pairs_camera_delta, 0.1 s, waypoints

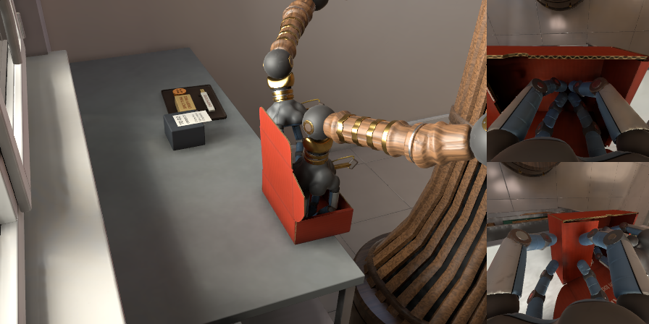R 141 4 1431, 16 98 11, -46 18 -87, 65, tips 0 -42 179, 42 0 178, 0 42 179, -42 0 179. L 175 142 1339, -1 83 56, 90 25 -36, 13, tips 0 16 178, 16 0 178, -3 -16 179, -16 -2 179. Base. Camera 1675, 0 -83 -56

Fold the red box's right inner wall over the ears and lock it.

R: position x=+0 y=+7 z=+2 rotation rx=+6.2 ry=-0.9 rz=+1.8 grip=+1 thumb thumb_x=+0 thumb_y=+0 thumb_z=-1 index index_x=+0 index_y=+0 index_z=+0 middle middle_x=-1 middle_y=+2 middle_z=+1 ring ring_x=+0 ring_y=+0 ring_z=+0 | L: position x=+1 y=+7 z=+5 rotation rx=+0.1 ry=+0.3 rz=-0.5 grip=+10 thumb thumb_x=+0 thumb_y=+1 thumb_z=+1 index index_x=+2 index_y=+0 index_z=+1 middle middle_x=+2 middle_y=-9 middle_z=+4 ring ring_x=-8 ring_y=+1 ring_z=+4 | base forward=+0 left=+0 turn_left=+0.0
